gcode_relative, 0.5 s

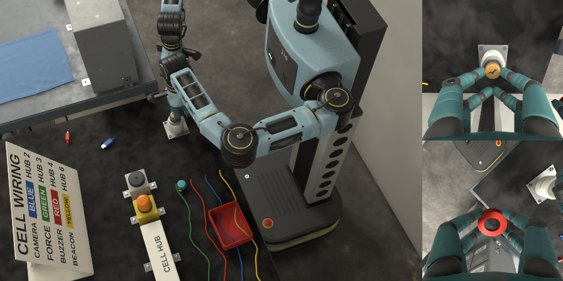R 394 -176 1031, 0 0 -100, 64 76 0, 29, tips 18 -23 130, 19 22 130, -19 23 130, -19 -24 131. L 426 -37 1011, 0 0 -100, 0 -100 0, 19, tips 19 17 131, 19 -18 131, -19 -6 127, -19 6 127. Base. Camera 621 884 2344, -16 -50 -85, -94 33 -2

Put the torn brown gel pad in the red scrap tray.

T1 G91 G1 X0.0 Y0.3 Z0.1 A0.0 B0.0 C0.0 S13.6
T2 G91 G1 X-7.0 Y102.7 Z14.1 A-0.1 B0.0 C1.8 S4.3
